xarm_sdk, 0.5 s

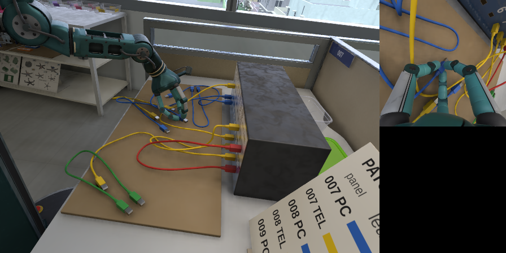R 425 -149 27, 17 -58 -80, -73 -62 29, 11, tips 0 -15 151, 10 6 152, -13 8 151. Base. Camera 35 -687 442, 52 64 -57, 81 -59 7
arm.set_servo_cartesian([424.9, -148.7, 26.8, 160.2, -31.8, -39.3])
arm.set_gripper_position(62)
arm.move_thumb(0.0, -14.6, 151.5)
arm.move_index(9.8, 5.6, 152.4)
arm.move_middle(-13.2, 7.6, 151.2)
base.move(0.0, 0.0, 0.0)

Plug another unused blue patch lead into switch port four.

arm.set_servo_cartesian([423.3, -148.1, 35.9, 160.2, -30.9, -39.4])
arm.set_gripper_position(0)
arm.move_thumb(0.0, -4.7, 146.6)
arm.move_index(-5.4, -3.2, 143.2)
arm.move_middle(-1.0, 0.3, 144.0)
base.move(-0.3, 0.0, 0.0)
